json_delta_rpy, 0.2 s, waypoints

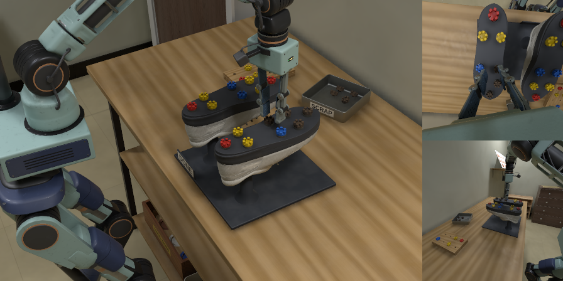R 492 -295 238, 1 0 -100, -43 90 0, 31. Base. Camera -14 -1314 1044, 26 74 -62, 93 -37 -6

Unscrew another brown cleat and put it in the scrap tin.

{"arm": {"position": {"x": -1.1, "y": 12.5, "z": -1.0}, "rotation": {"roll": 0.1, "pitch": 0.0, "yaw": -3.2}}, "base": {"forward": 0.3, "left": 0.3, "turn_left": 0.0}}
